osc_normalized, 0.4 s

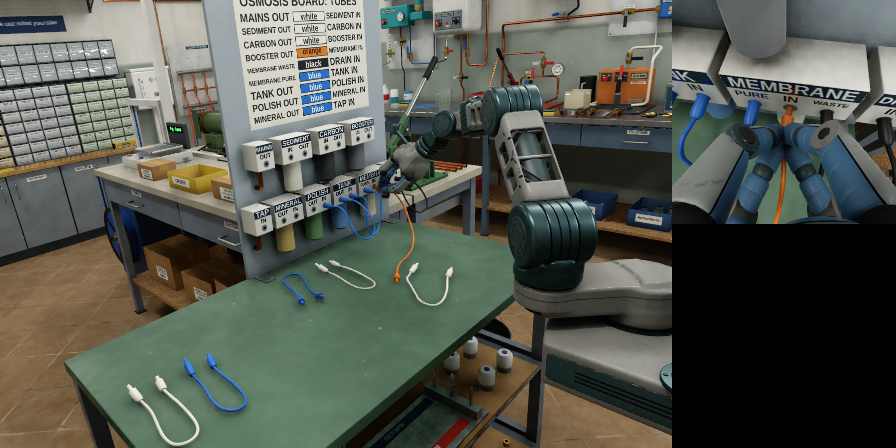R 742 -124 156, 74 11 -67, -36 -77 -53, 3, tips 0 -9 160, 11 0 160, 0 13 157, -13 0 158. Base. Camera -134 903 538, 69 -64 -34, -70 -71 -8

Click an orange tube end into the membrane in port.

[0.023, -0.003, 0.008, 0.000, 0.000, 0.000, 1.00, 0.000, 0.000, 0.000, -0.003, 0.000, 0.002, 0.000, -0.008, 0.002, 0.003, 0.000, -0.004, 0.000, 0.000, 0.000]
